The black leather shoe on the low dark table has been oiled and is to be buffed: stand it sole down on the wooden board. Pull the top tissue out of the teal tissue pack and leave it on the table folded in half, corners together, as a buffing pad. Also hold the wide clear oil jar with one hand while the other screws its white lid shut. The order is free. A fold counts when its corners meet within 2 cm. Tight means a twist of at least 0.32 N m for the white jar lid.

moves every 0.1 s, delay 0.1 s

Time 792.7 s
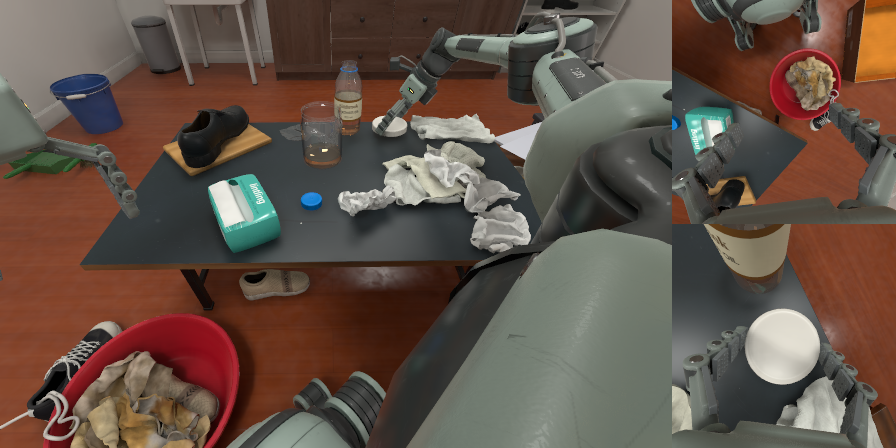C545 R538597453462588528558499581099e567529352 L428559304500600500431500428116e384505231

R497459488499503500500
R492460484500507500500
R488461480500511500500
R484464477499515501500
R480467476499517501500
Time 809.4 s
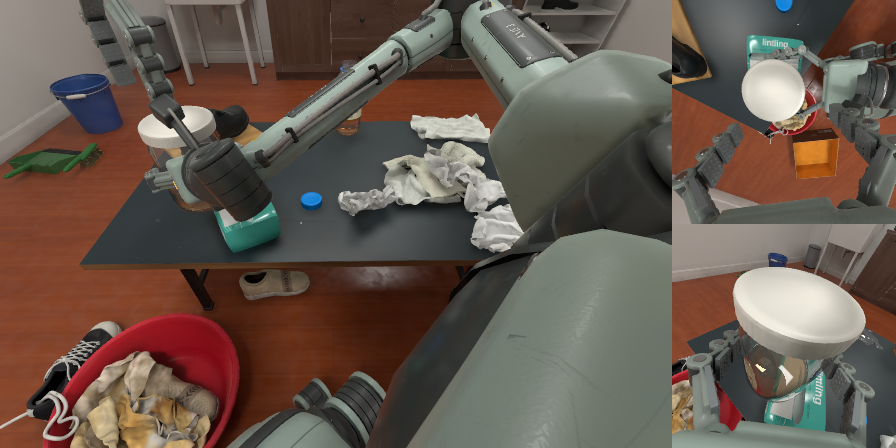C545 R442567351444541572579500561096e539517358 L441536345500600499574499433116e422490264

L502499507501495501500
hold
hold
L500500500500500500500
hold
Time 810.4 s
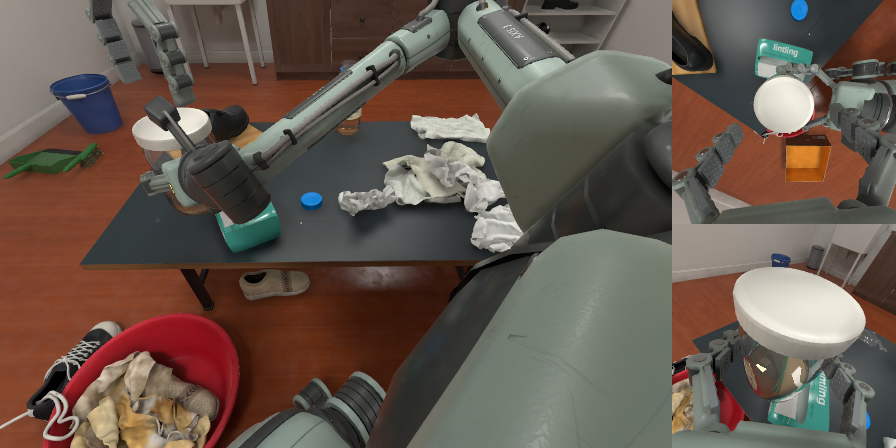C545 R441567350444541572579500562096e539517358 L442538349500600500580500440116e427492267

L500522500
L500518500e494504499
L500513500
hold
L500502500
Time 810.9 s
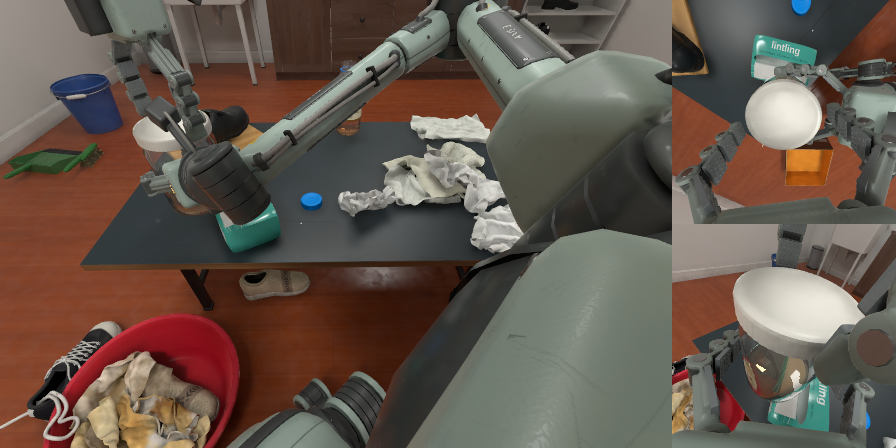C545 R441567350444541572579500562096e538517358 L442548349500600500580500440112e423496266

hold
hold
L500499500500500500460
L500499500500500500460
L500500500500500500460
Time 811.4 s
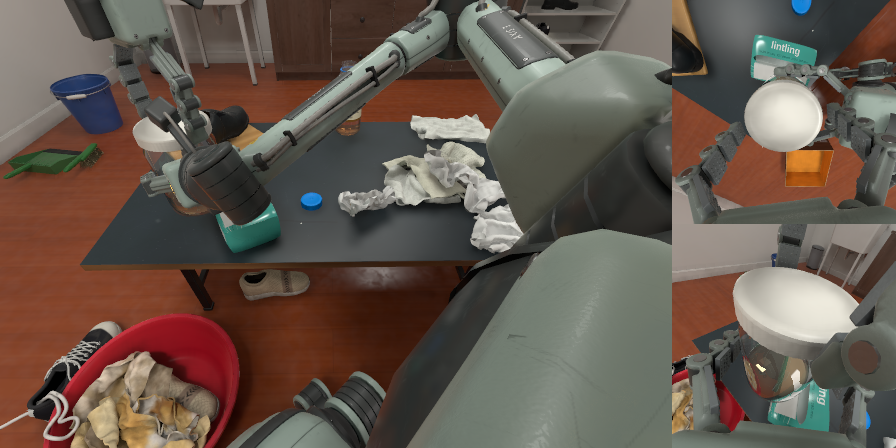C545 R441567350444541572579500562096e538517358 L442549349500600500580500440112e423496266

L500500500500500500460
L500500500500500500460
L500500500500500500490
L500500500500504500490
L500500500500522500490
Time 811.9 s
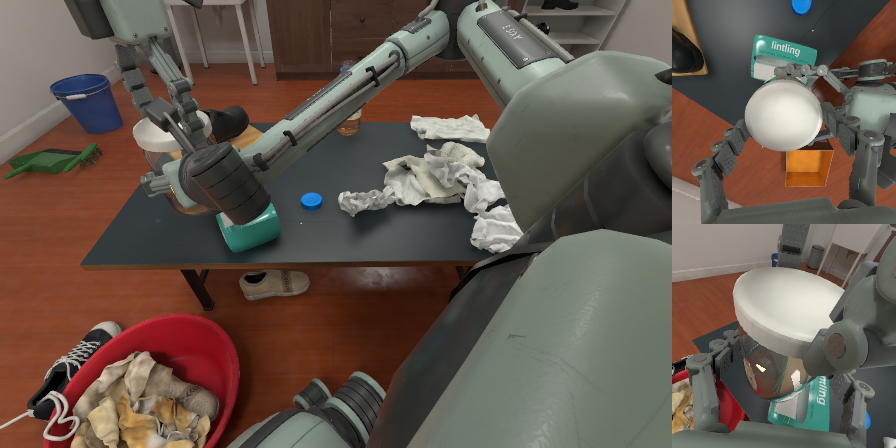C545 R441567350444541572579500562096e538517358 L442549349500600500580500440098e423496266

L500501500500542500500
L500501500500550500500e498503500
L500501500500551500500
L500500500500551500500
L500501499500551500500
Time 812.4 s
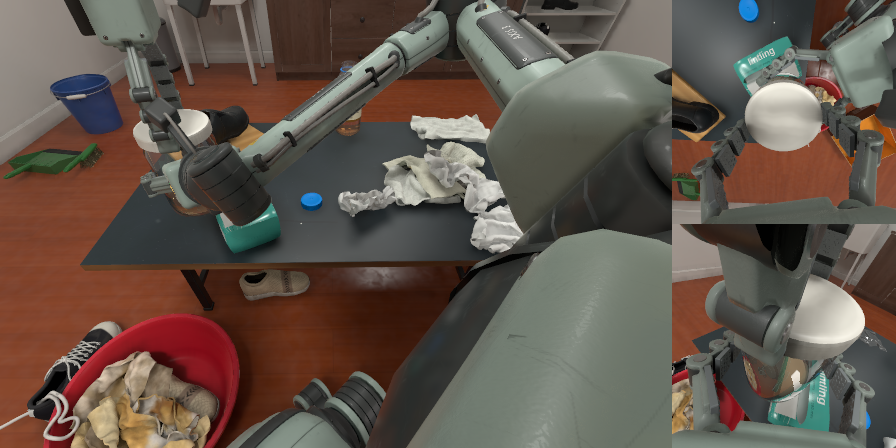C545 R441567350444541572579500562096e538517358 L442549349500600500519500402098e422498267

L500500499500551500500e499502501
L500500500499551500500
L500500500499552500500
L500501499500552500500e498503501
L500501499500551500500
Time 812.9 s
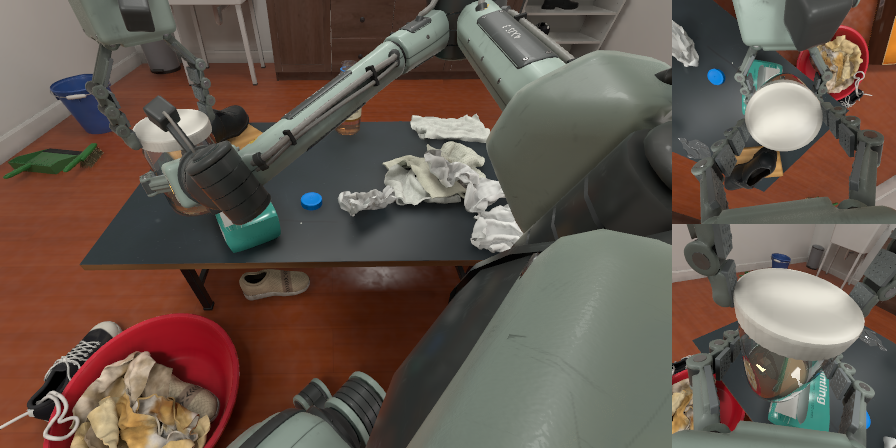C545 R441567350444541572579500562096e538517358 L442549349500600500428500431098e421500267

L500500499499551500500
L500501499499551500500e501502501
L500501499500551500500
L500500499500552500500
L500500500499552500500e502502501
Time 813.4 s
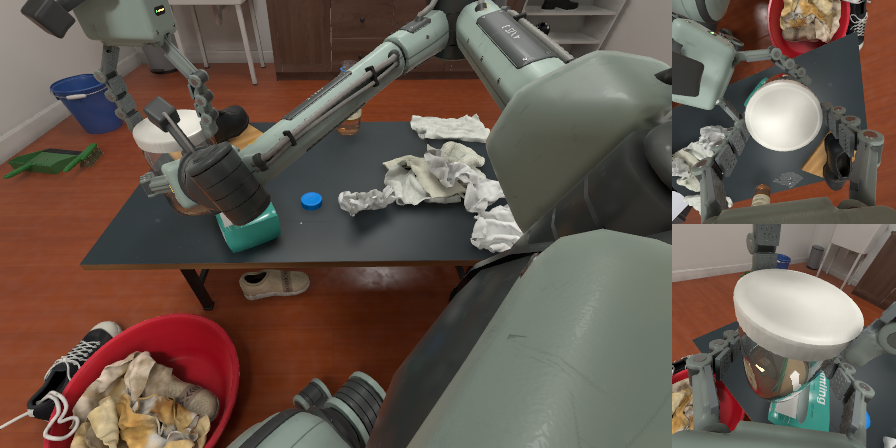C545 R441567350444541572579500562096e538517358 L442549349500600501403500523098e420502267

L500500500499551501500
L500500499500551501500
L499501499500551500500e499502501
L499501499499549500500
L499500500500539500500
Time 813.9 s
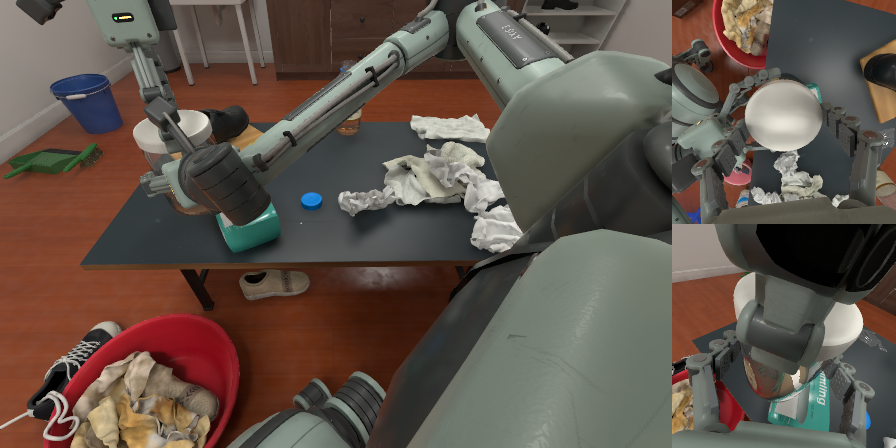C545 R441567350444541572579500562096e538517358 L442549349500600500467500594098e420504268

L499500499500527500500
L499500499500522500500
L500500500500522501500e501498500
L500500500500522501500
L499500500500522500500
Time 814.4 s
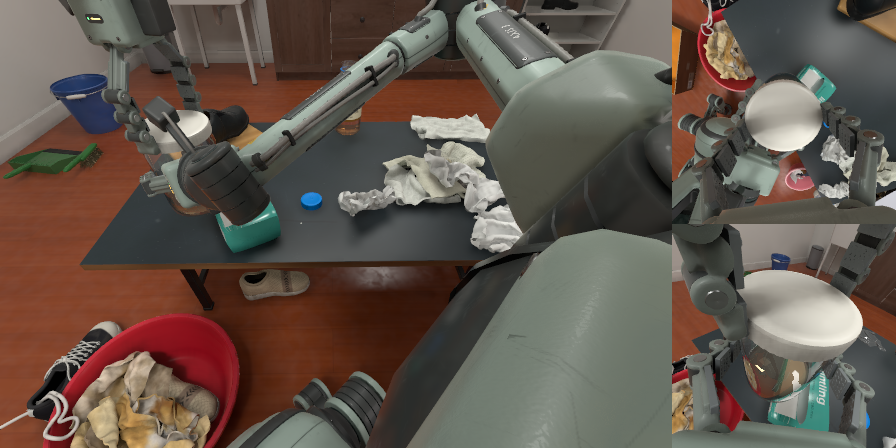C545 R441567350444541572579500561096e538517358 L442549349500600500524500597098e420504268

L499500499500522500500
L499500499500521501500
L499500500500517501500
L499500500499512500500
L499500499499509500500
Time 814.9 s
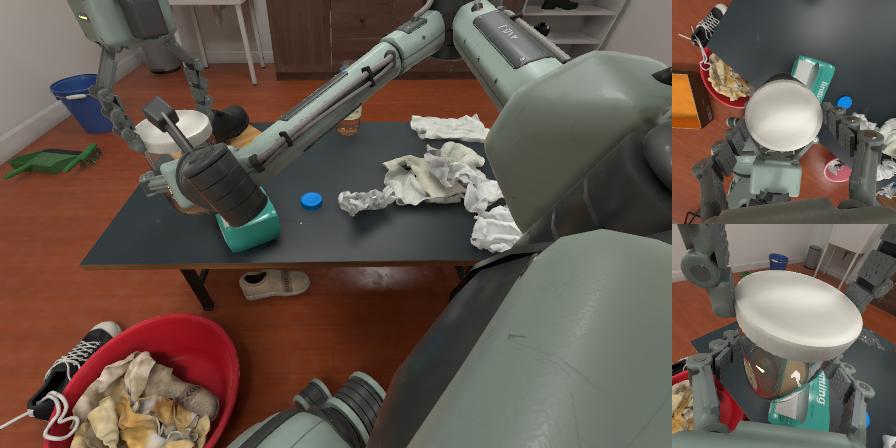C545 R441567350445541573580500560096e537517358 L442549349500600500557500582098e420505268

L500500499500509501500
L499500499500509501500
R500500500500499500500 L500500500500499500500
hold
hold
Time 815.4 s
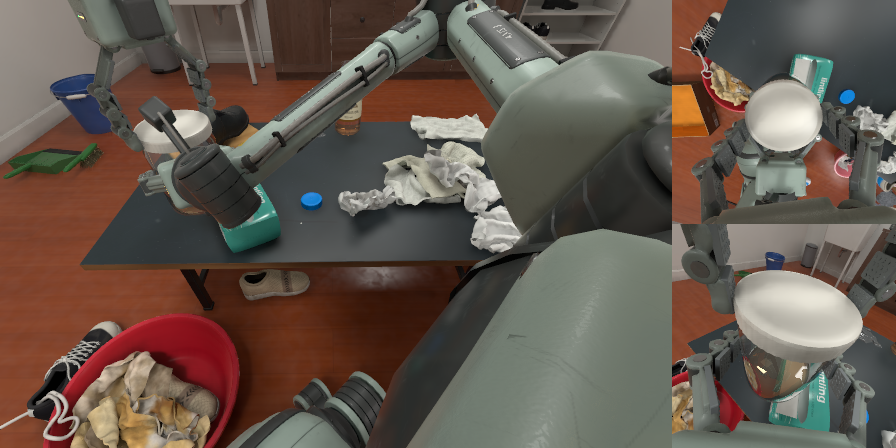C545 R441567350447541574581500559096e536517358 L442549349500600500563499578098e420506268

R500499499
hold
L500500500500500500518
hold
L500500500
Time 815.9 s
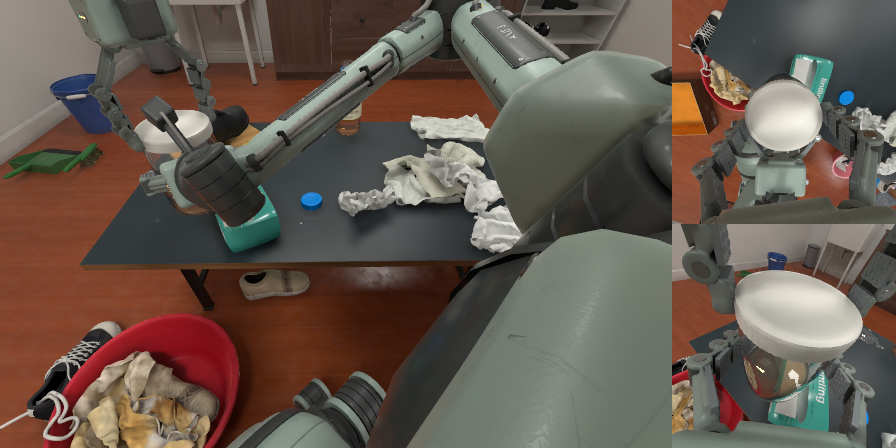C545 R441567350446541573580500559096e537517358 L442549349500600500562500578098e420506268

hold
hold
hold
hold
hold
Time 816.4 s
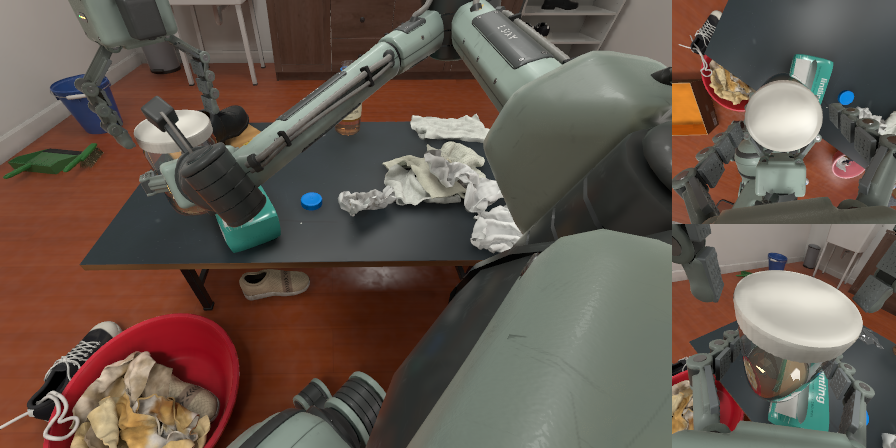C545 R441567350446541573580500560096e537517358 L442549349500600500562499578116e420506268

L500497500
L500487500
L499477498
L495472490
R501500502500501500500 L491474481
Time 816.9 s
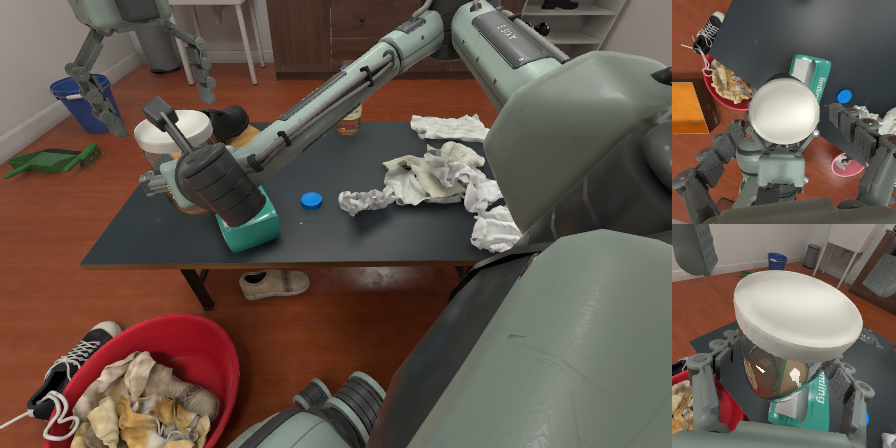C545 R441567350446541573580500559096e537517358 L442544349500600500562499578116e422503268

R508499511500504500500 L487483472e471490479
R516499521500506500500 L483494465e463491471
R521499529500508500500 L481499463e464491468
R524499534500511500500 L482499463e468494469
R526499535500512500500 L482498463e471494468
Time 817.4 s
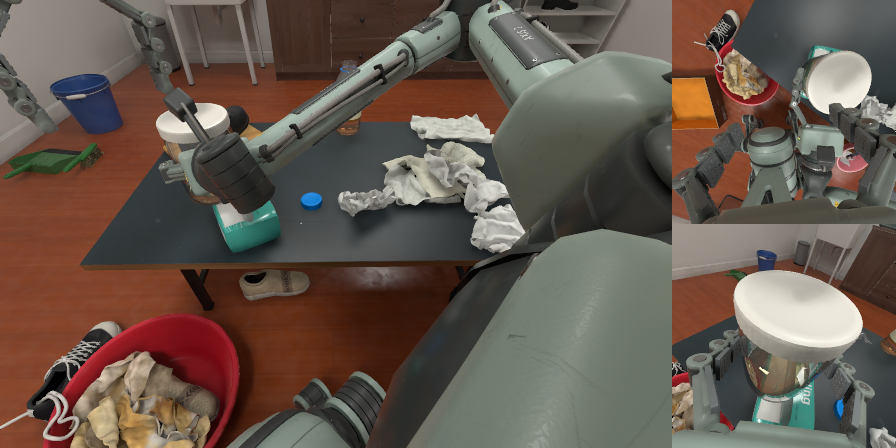C545 R447567359452541578585500552096e544517357 L435536333500600501562499578116e406497255

R527499535500512500500 L482499463e475490466
R527499535500512500500 L483499463e478492467
R526500535500511500500 L482499462e478498467
R526499535501511500500 L482499462e479502467
R526499535501512500500 L482498463e481503467
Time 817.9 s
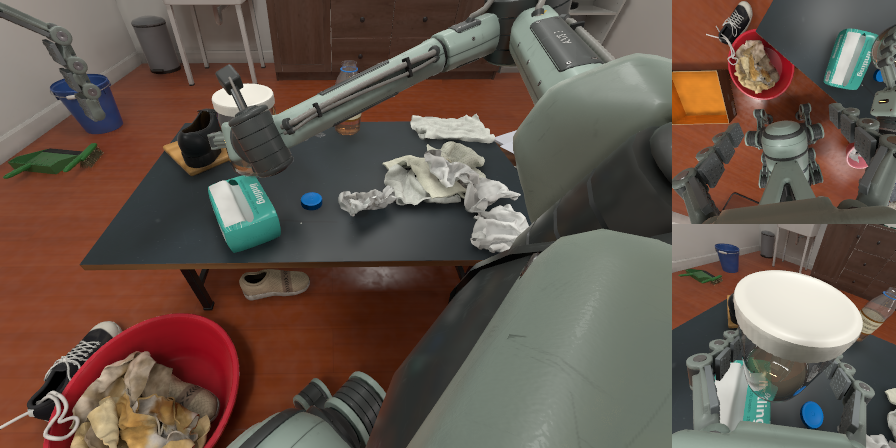C545 R462566379470541586595500532096e557518355 L425535312500600501562499578116e391494236

R526499535500512500500 L482498463e483504467
R526498535500511500500 L482499463e487496463
R526499535500511500500 L482499463e490492460
R526501534500511500500 L483498465e491497463
R524507531500511500500 L486499471e493502472
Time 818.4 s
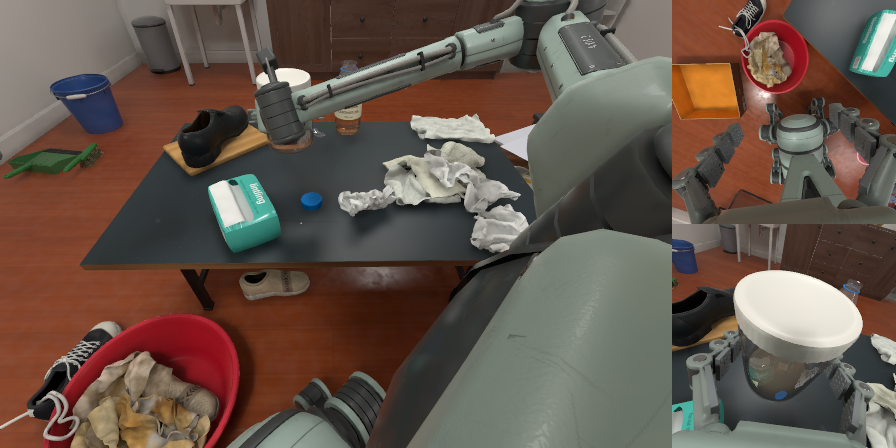C545 R476566399490541591599500511096e564519353 L415534291500600501562499578116e382493214

R521514528500510500500 L490500479e496501480
R516519522500507500500 L495500490e498501491
R512522516500504500500
R510525512500503500500
R508526510500502500500
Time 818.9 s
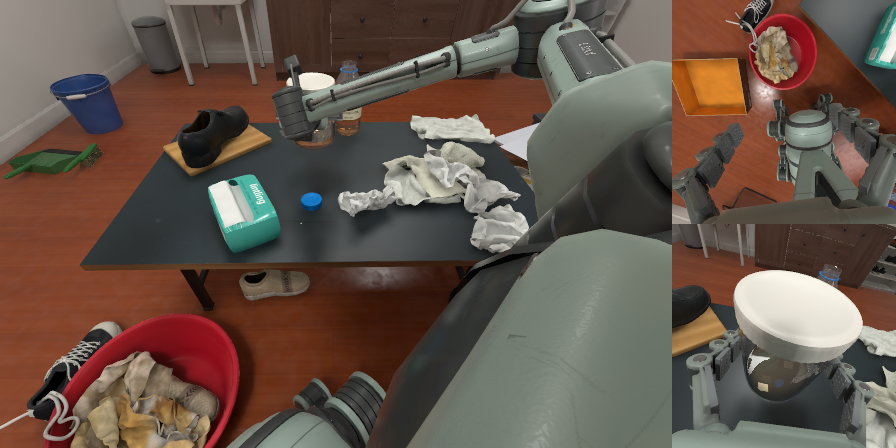C545 R487575413505541591600500495096e565522353 L410534282500600501562499578116e380494205

R507527509500502500500
R507525508500502500500
R504518505500501500500e495503503
R501511501e495500502
R500506500
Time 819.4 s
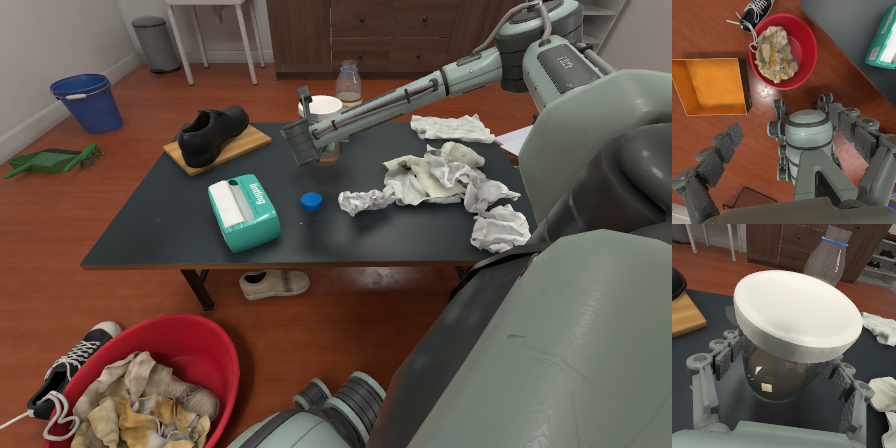C545 R491588418508541591600500491096e562526354 L410534282500600500562500578116e380494205

R500504500
hold
hold
R500500500500500500520
hold
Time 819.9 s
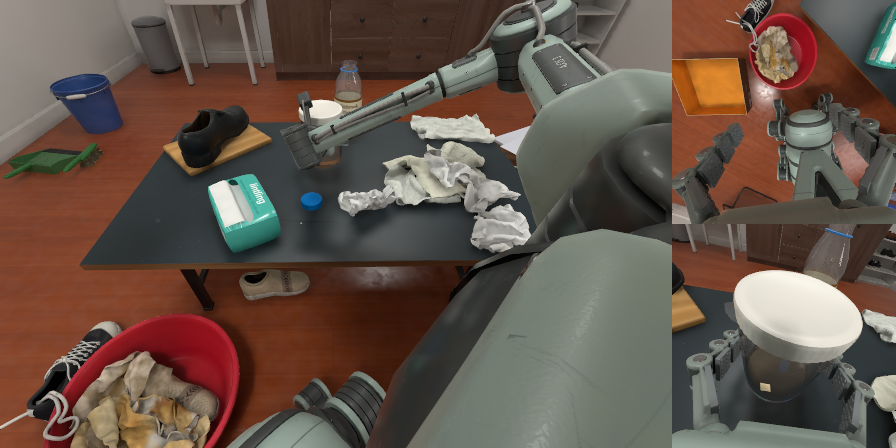C545 R491590418508541591600500491096e561526354 L410534282500600500562499578116e380494205

hold
hold
hold
hold
hold
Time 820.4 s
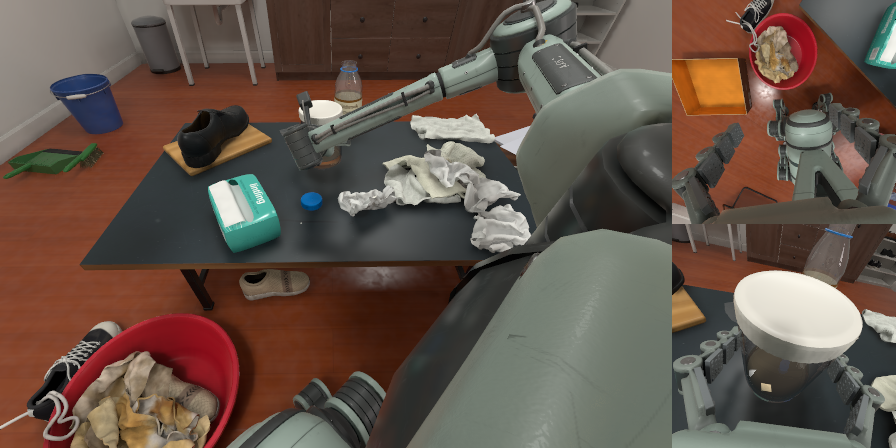C545 R491590418508541591600500491111e561526354 L410534282500600500562499578116e380494205

hold
hold
R500496494499500500500
R499490485498500500500
R498484478497500500500
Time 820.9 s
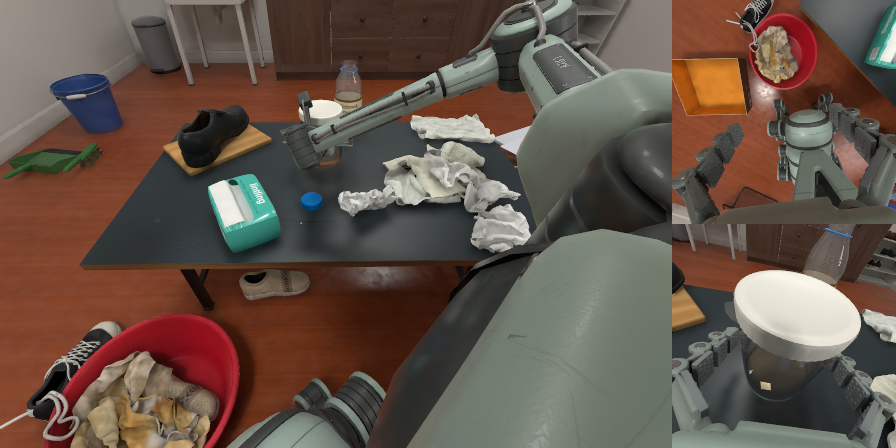C545 R491590417508542590600500491116e561526354 L410534282500600500562500578116e380494205

R497481472496500500500
R496479469495500501500
R493479468495501501500
R490484471492499499500e496489501
R487491476488495497500
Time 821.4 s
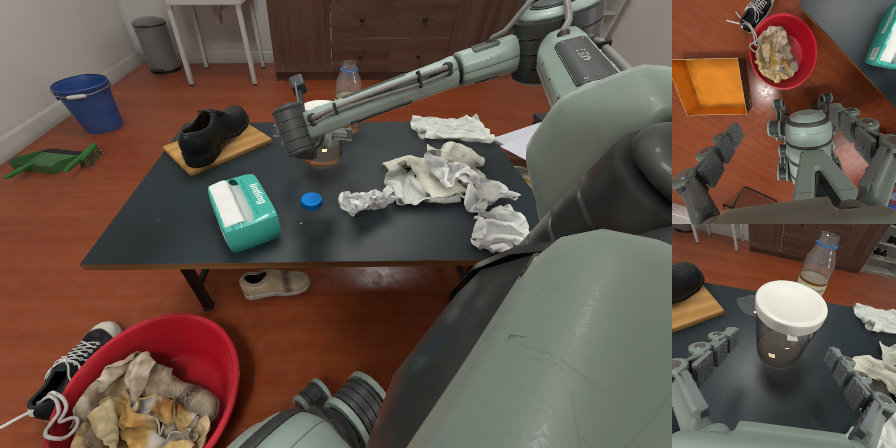C545 R489579402508549587600501491116e565523353 L410534282500600500562500578116e380494205

R485495479485493497500
R482497480484492497500
R481497481484492497500
R481498481484492497500
R481498480484492497500
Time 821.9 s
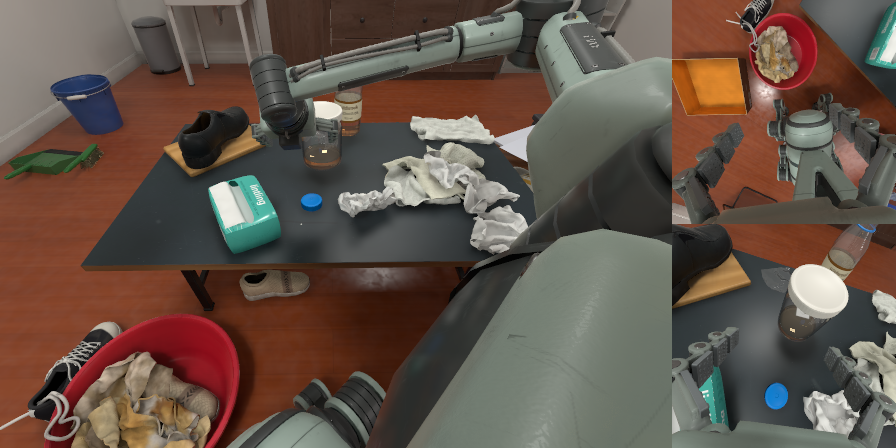C545 R480577389501570571600494505116e563519353 L410535282500600500562500578116e380495205

R481497480485492497500e488489502
R481497480485492497500e487489502
R481497480484492497500
R481498480484492497500
R481498480484491497500
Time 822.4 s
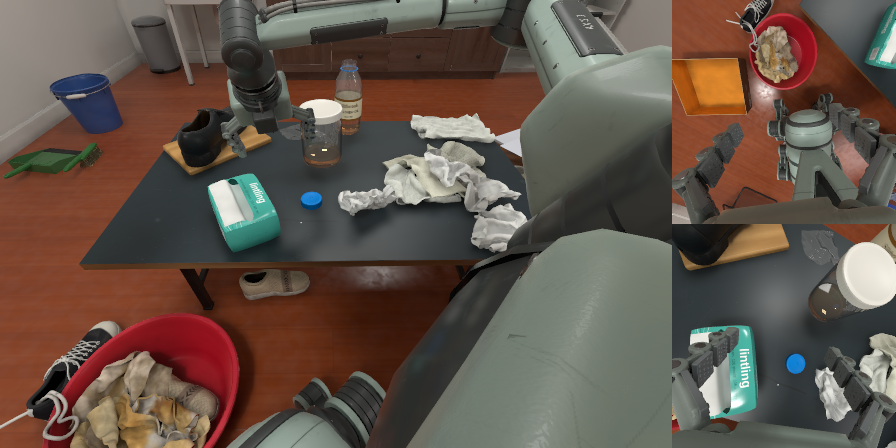C545 R469574378497589546597492523116e556513355 L410533282500600500562499578116e380494205

R481497480484491497500
R482497480485492497500
R482497480485492497500
R481498480484492497500
R483497482486493497500
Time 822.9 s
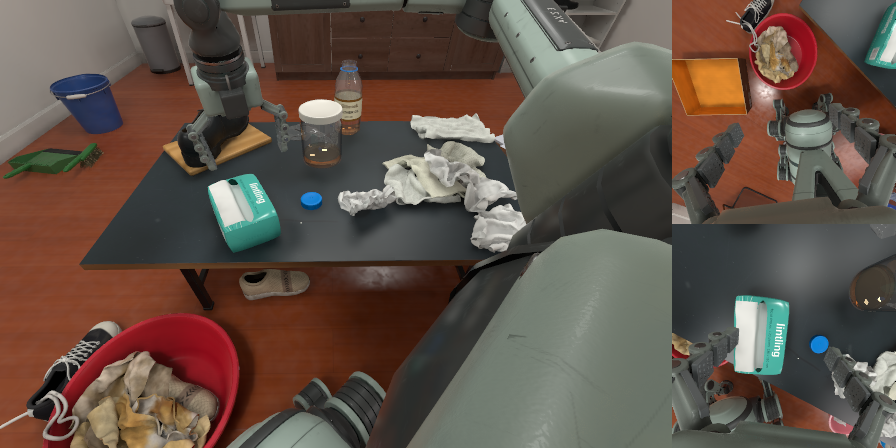C545 R459573366498598517591495540116e546512357 L410534282500600500562500578116e380494205

R487498486489495498500e483498501
R492499491494497499500e490497500
R497500497498499500500
hold
hold
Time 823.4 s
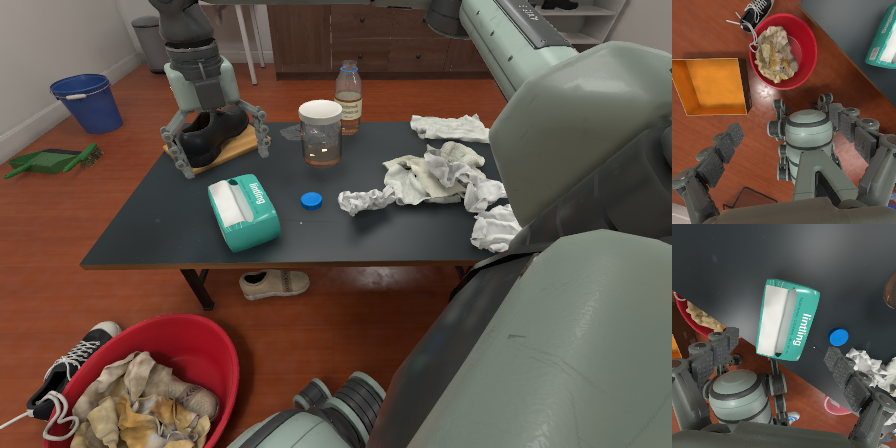C545 R453572360500600500588500548116e538511357 L410534282500600500562500578116e380494205

R501501500500500500500
R501509500
R501519500
R501526500
R501529500
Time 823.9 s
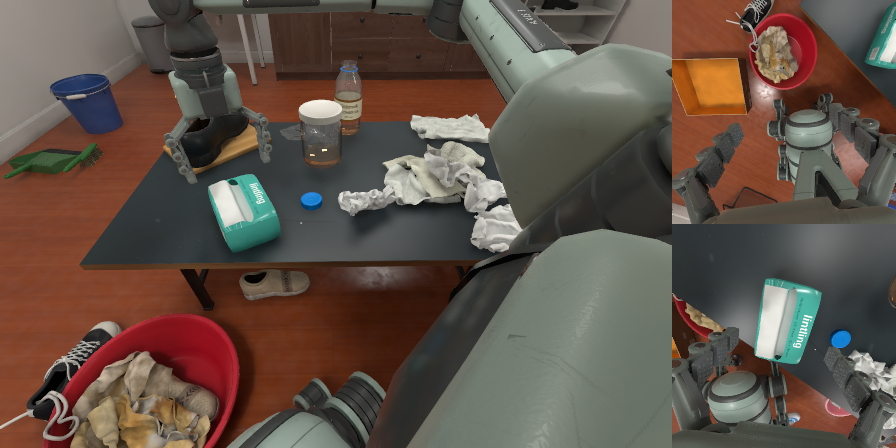C545 R453576360500600500588500548116e538513357 L410534282500600500562499578116e380494205

R501529500
R501527500
R500526500e498508501
R500524500e498504500
R500519499e500504500
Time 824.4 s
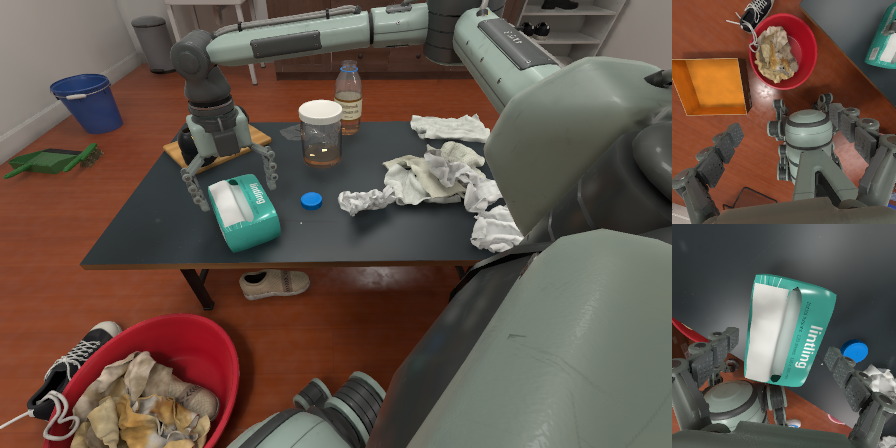C545 R454592360500600500588500548116e538520358 L410534282500600500562500578116e380494205

R500513500
R500506500
R500503500
hold
R500499500500500500480
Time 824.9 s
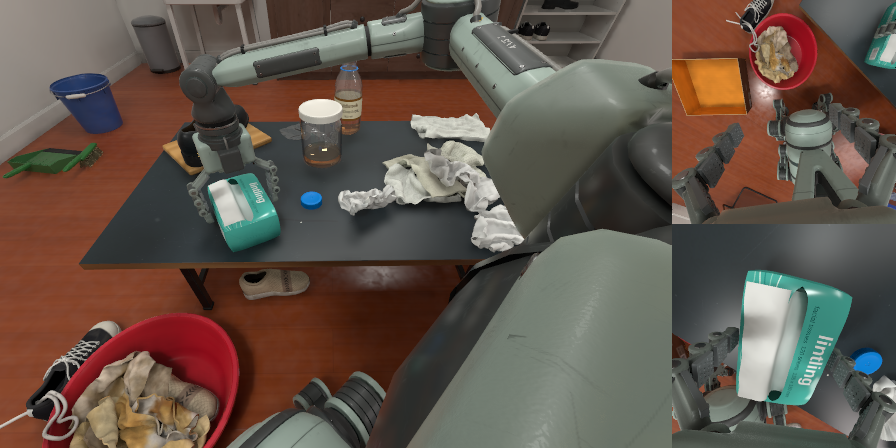C545 R454598360500600500588500548116e537520358 L410533282500600500562499578116e380494205

hold
hold
hold
hold
hold
hold
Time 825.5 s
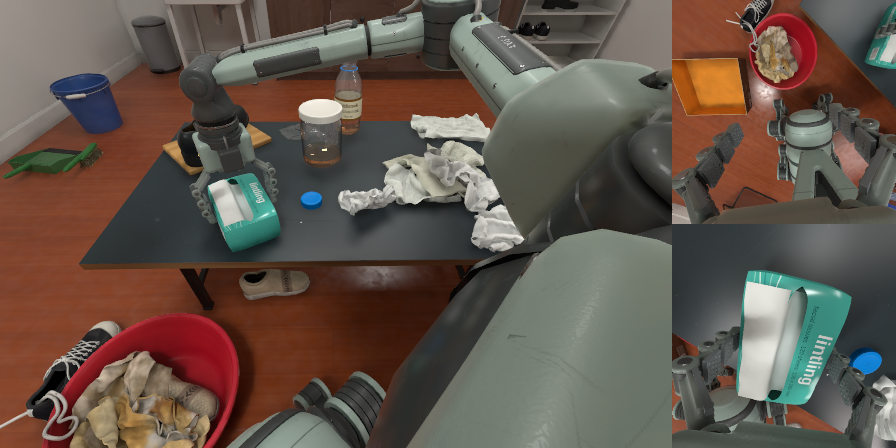C545 R454597360500600500588500548104e537520358 L410533282500600500562499578116e380494205

hold
R500500501500501500492
R500500504500507500500
R500500506500515500500
R500500507500518500500
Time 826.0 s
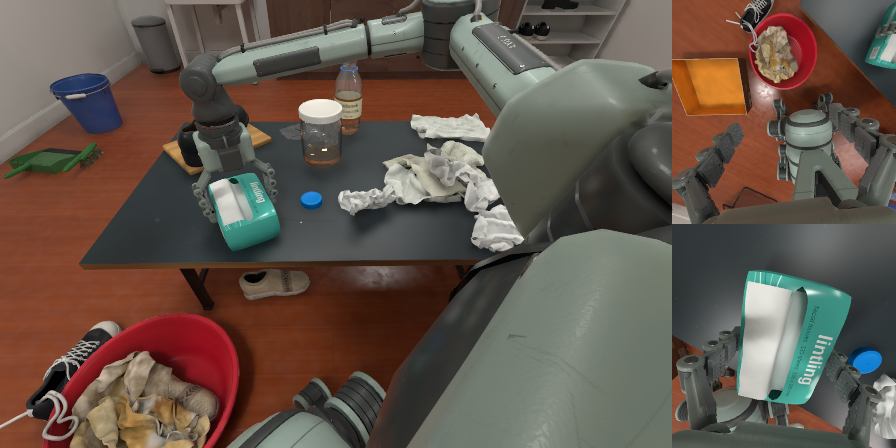C545 R454597361500600500590500544103e537520358 L410533282500600500562499578116e380494205

R500500507500517500513
R500500504500510500500
hold
R500501500500501500500
hold
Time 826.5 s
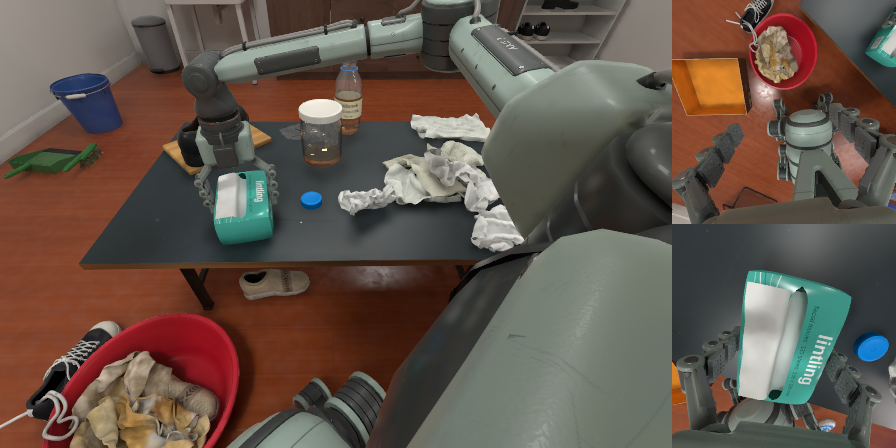C545 R454597363500600500598500522103e537521358 L410533282500600500562499578116e380494205

R500500500
R500498500
R500491500
R500483500
R500475500
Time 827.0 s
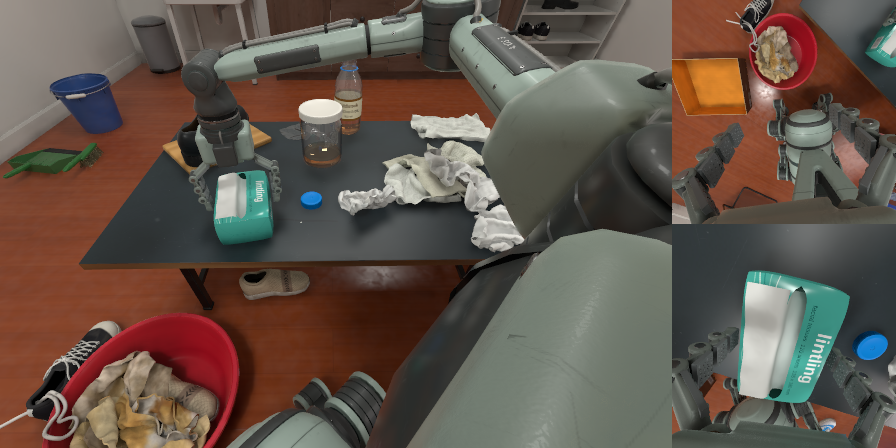C545 R454596363500600500598500522116e537520358 L410533282500600500562499578116e380494205

R499471500500500500460e501487499
R497475499500500500460e499487499
R495482499500500500460
R493489498
R491493498500500500460
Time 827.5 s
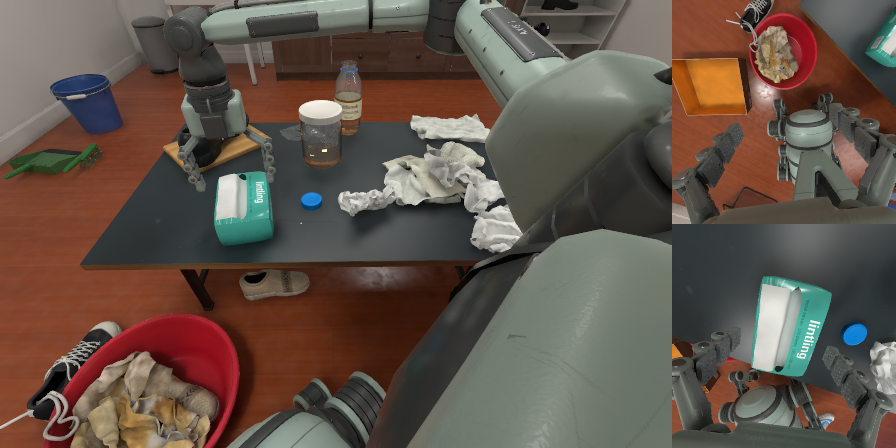C545 R452583363500600500598500522108e537516358 L410534282500600500562500578116e380494205

R490496498500500500460
R490498498499500500460
R491500498500500500460
R493502498500500500460
R495505499500500500463
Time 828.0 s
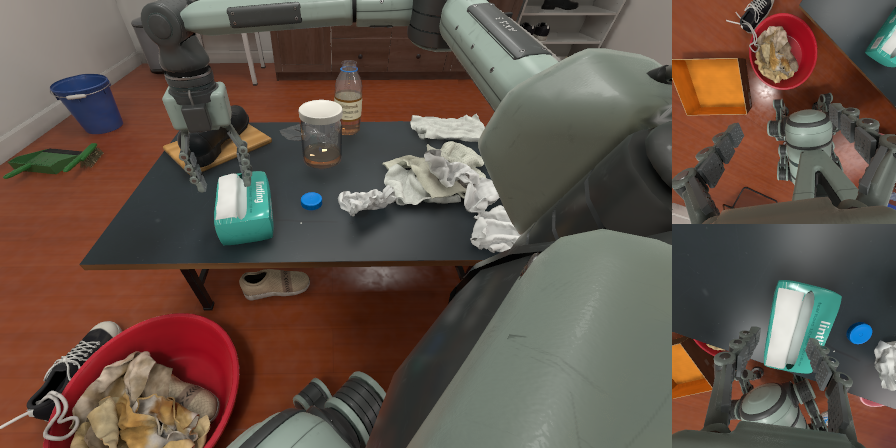C545 R447581362500600500598500521063e532515357 L410534282500600500562500578116e380494205

R498507500
R500506500
R501505500
hold
R500501500
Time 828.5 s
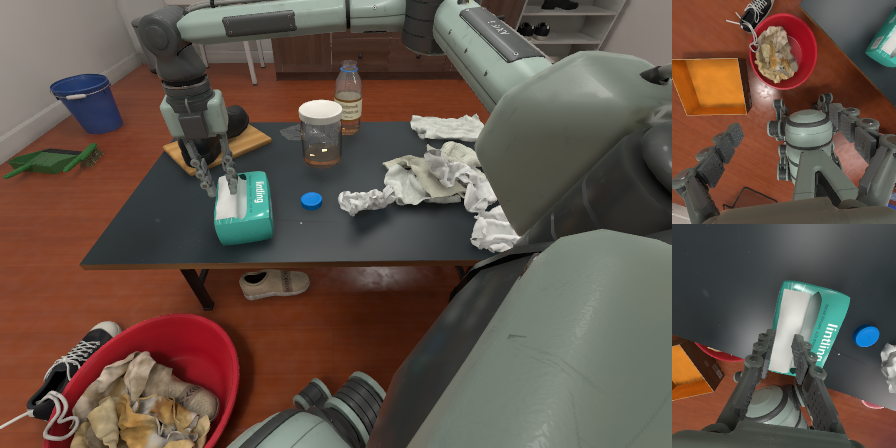C545 R446584362500600500598500521026e531516358 L410534282500600500562499578116e380494205

hold
hold
R500501500
R500503500
R500504500
R500505500
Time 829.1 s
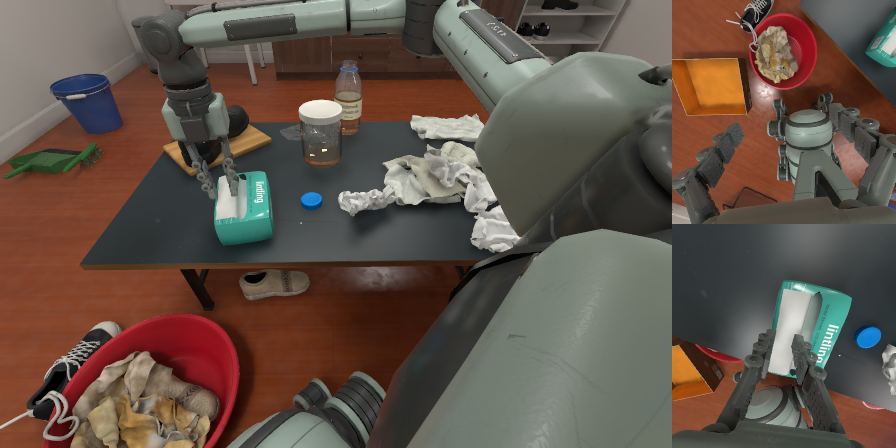C545 R446585361500600500598500521026e531516358 L410534282500600500562499578116e380494205

R500505500
R500500500
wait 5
R500501500
R500501500500500500490
R500501500500500500490
R500501500500500500490
hold
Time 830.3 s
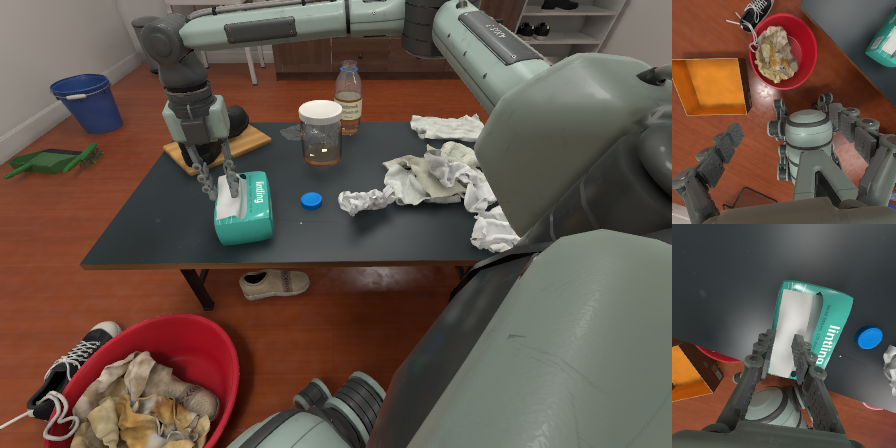C545 R446586362500600500598500521026e531517358 L410534282500600500562499578116e380494205

R500501500500500500490
R500501500500500500492
R500501500500500500493
hold
R500500500500500500495
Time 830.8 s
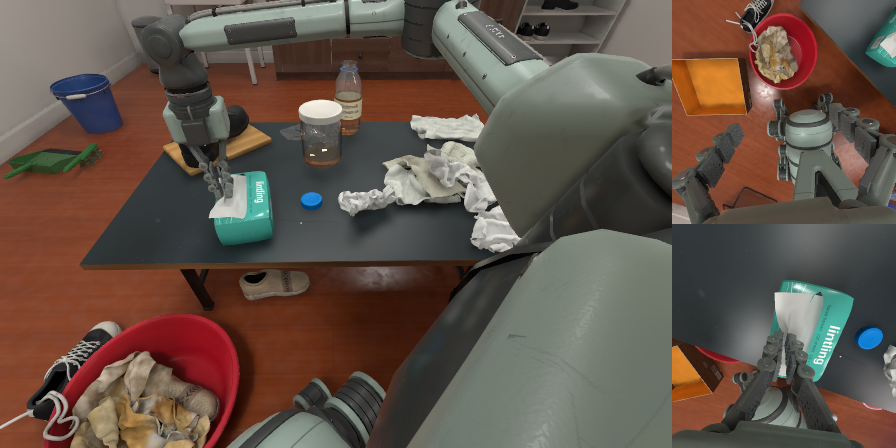C545 R446586362500600500598500521005e530517358 L410534282500600500562499578116e380494205

hold
hold
hold
hold
hold
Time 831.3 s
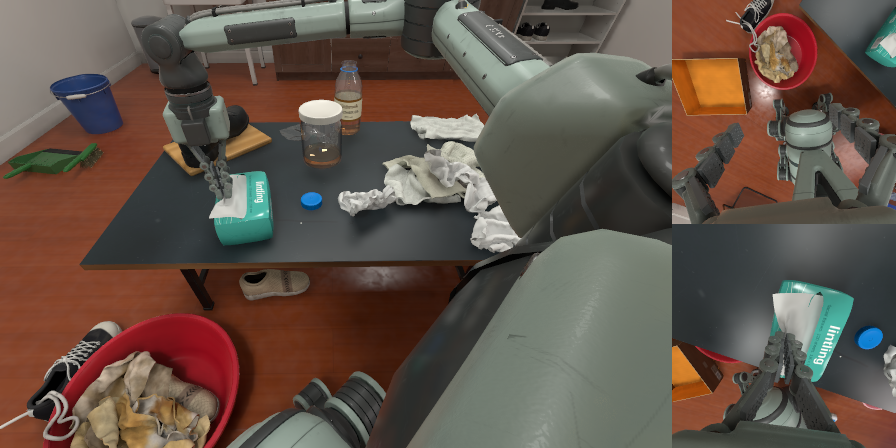C545 R446586362500600500598500521001e530517358 L410534282500600500562499578116e380494205

hold
R499492500
R499484500500499501500
R499479500
R499477500
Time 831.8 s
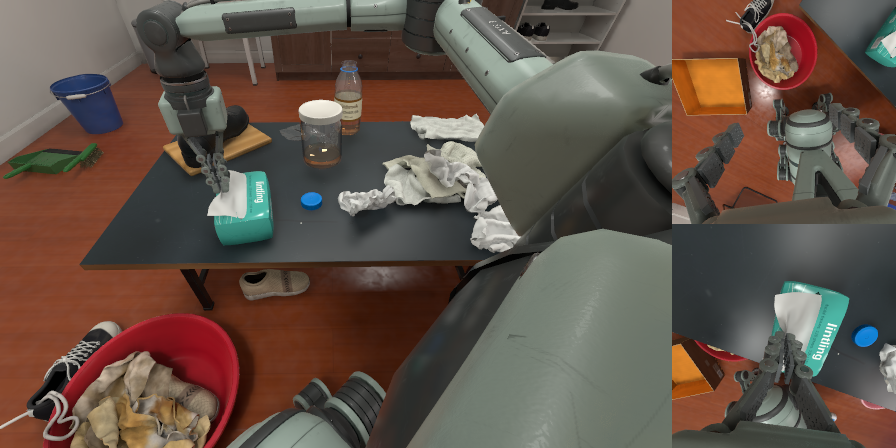C545 R446581362499600500597501522001e531516358 L410534282500600500562499578116e380494205

R498474500
R498474500
R498475500
R498475499e497488498
R499475499e498486497
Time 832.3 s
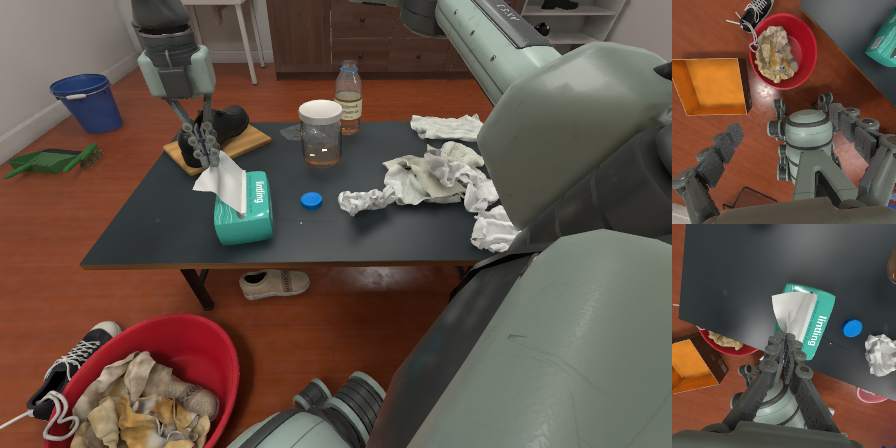C545 R445567361499600500597501522001e530511357 L410534282500600500562500578116e380494205

R498475500
R498475500
R499474500
R499475500
R498476499
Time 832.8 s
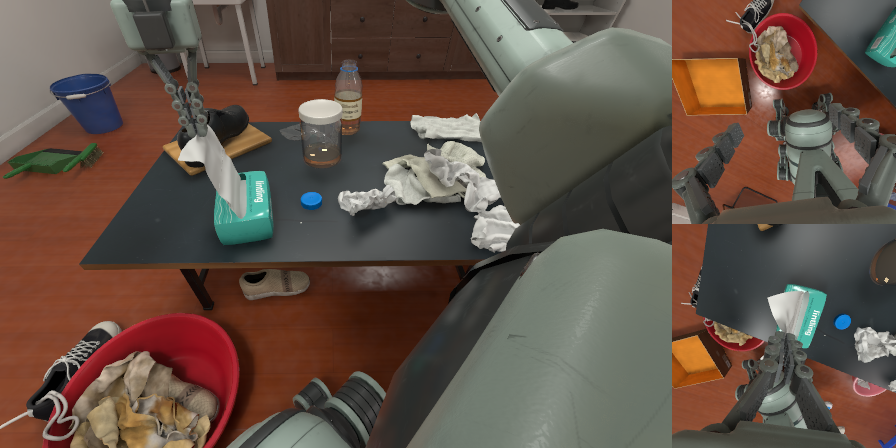C545 R444553361499600500597501522001e529504355 L410533282500600500562499578116e380494205

R495476499
R492480498
R486495497
R481510496e483500498
R479518495e483502498
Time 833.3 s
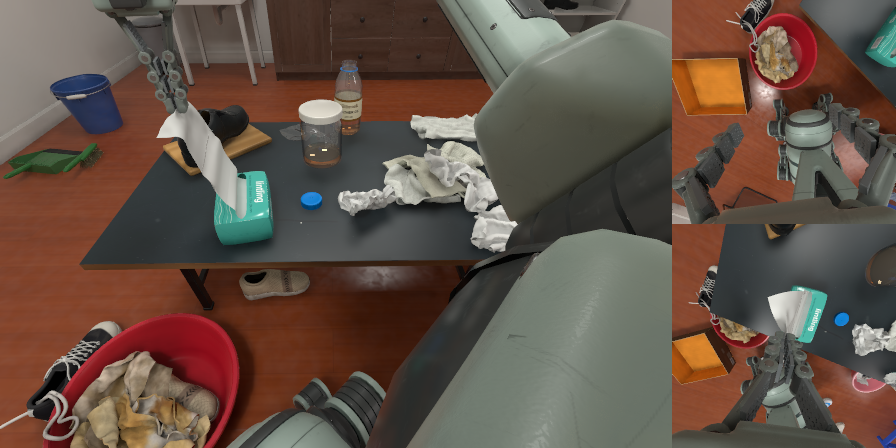C545 R439545360500600500597500522001e523501354 L410534282500600500562500578116e380494205

R481519496
R485523497
R489525498
R492526498
R495526498
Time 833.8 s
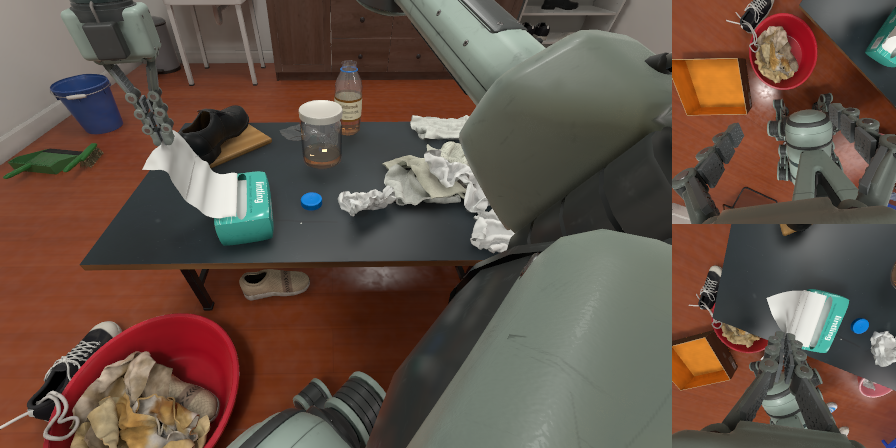C545 R430557358500600500597500522001e515505353 L410534282500600500562500578116e380494205

R497527499
R498527500e499510502
R498526500e500507501
R498526500
R498525499
